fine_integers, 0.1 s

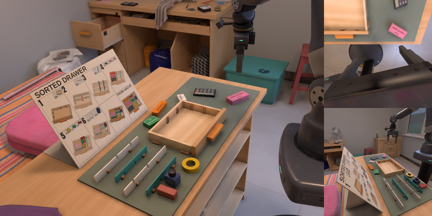R 322 -311 240, 0 0 -100, 0 -100 0, 110. Base. Camera 284 801 741, 26 -81 -53, -96 -26 -7
32245,-31110,23973,-31411,0,11,11000,0,0,0

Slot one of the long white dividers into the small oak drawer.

33058,-29866,24039,-31400,-686,15,7000,-8,2,0
